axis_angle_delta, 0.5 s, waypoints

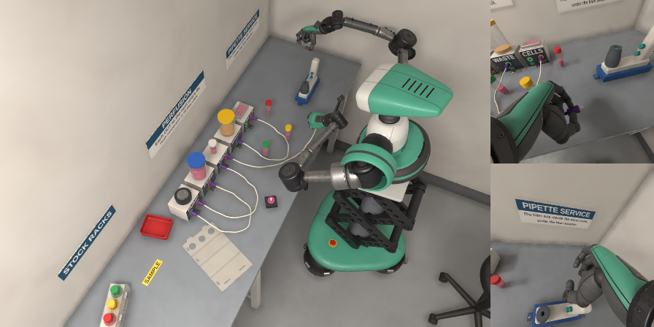R 549 -344 264, 15 34 -93, 91 -42 0, 16, tips 17 25 106, 17 69 107, 7 43 74, -10 40 66, -22 39 59. L 355 -125 60, 3 -46 -89, -99 -13 3, 3, tips 18 -33 106, 19 -58 108, 7 -45 62, -10 -43 56, -22 -42 51. Base. Camera 38 1123 1594, 28 -48 -83, -88 -47 -3

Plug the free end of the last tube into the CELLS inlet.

right position: 0.0 0.0 -0.1; rotation: -0.31 0.94 -0.13 0.1; gripper: 1.6; thumb: -0.1 -0.1 0.0; index: 0.0 0.0 0.1; middle: 0.0 0.0 0.0; ring: 0.0 0.0 0.0; little: 0.0 0.0 0.0
left position: 5.0 3.3 4.6; rotation: -0.05 0.30 0.95 21.2; gripper: 0.0; thumb: 0.0 -0.4 -0.3; index: 0.1 0.5 -0.3; middle: 0.0 0.0 0.0; ring: 0.0 -0.1 0.0; little: 0.0 0.0 0.0
base: 0.0 0.0 0.0
